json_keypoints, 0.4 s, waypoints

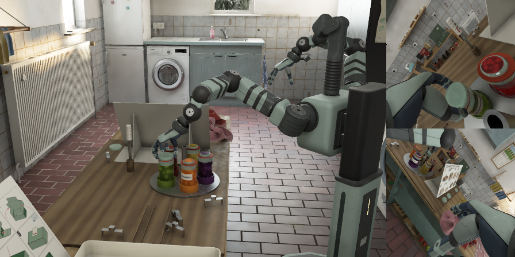R 353 -58 333, 0 0 -100, 63 78 -1, 81, tips 13 -10 103, 18 89 104, 3 90 105, -11 90 102. L 348 614 142, 0 2 -100, -61 -79 -2, 53, tips 13 -7 104, 20 -72 105, 5 -72 105, -8 -36 47. Base. Camera -816 1450 720, 73 -61 -31, -64 -77 0
{"right": {"points": [353.3, -57.8, 453.1, 321.1, -97.4, 333.3, 384.6, -19.4, 332.8], "thumb": [12.5, -10.4, 103.3], "index": [17.7, 89.0, 104.3], "middle": [3.3, 89.6, 105.3], "ring": [-10.5, 89.9, 102.2]}, "left": {"points": [347.5, 611.8, 261.9, 325.6, 585.4, 141.2, 370.5, 643.0, 142.6], "thumb": [12.7, -6.7, 104.5], "index": [19.7, -72.5, 105.3], "middle": [4.9, -72.3, 104.9], "ring": [-8.3, -35.7, 46.7]}, "base": [0.0, 0.0, 0.000]}

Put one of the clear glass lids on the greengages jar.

{"right": {"points": [353.7, -58.2, 452.9, 321.4, -97.4, 333.1, 385.4, -19.7, 332.8], "thumb": [12.5, -10.3, 103.3], "index": [17.8, 89.0, 104.3]}, "left": {"points": [347.5, 614.3, 261.9, 320.6, 580.0, 141.8, 374.3, 649.2, 142.0], "thumb": [12.7, 2.2, 104.5], "index": [19.9, -80.9, 105.2], "middle": [4.8, -80.6, 104.8], "ring": [-8.3, -35.2, 48.7]}, "base": [0.4, -0.7, 0.000]}
